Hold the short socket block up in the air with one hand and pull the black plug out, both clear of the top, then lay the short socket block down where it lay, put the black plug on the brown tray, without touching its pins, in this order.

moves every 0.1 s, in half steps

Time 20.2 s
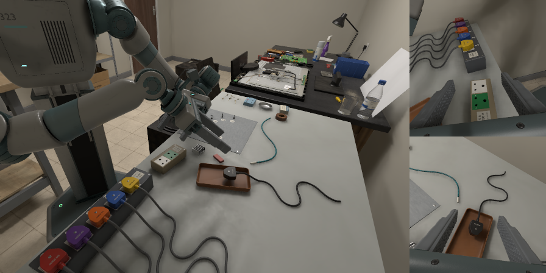C535 R515590379575566509515497401077e388569343 L471600400454553429416500555089e465605512

hold
hold
hold
hold
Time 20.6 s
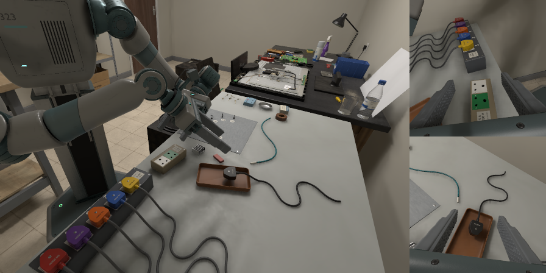C535 R515590379575566509515497401077e388569343 L471600400454553429416500555089e465605512

done
